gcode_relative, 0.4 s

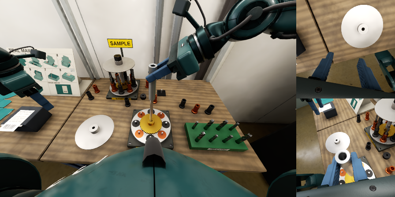R 363 2 325, 14 76 -64, 98 -19 0, 23. L 319 370 232, 0 0 -100, -50 -87 0, 50. Base. Camera 110 3 487, 69 3 -72, 4 -100 0

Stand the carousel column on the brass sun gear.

T1 G91 G1 X-0.1 Y-0.2 Z-39.2 A0.0 B0.0 C0.0 S0.3
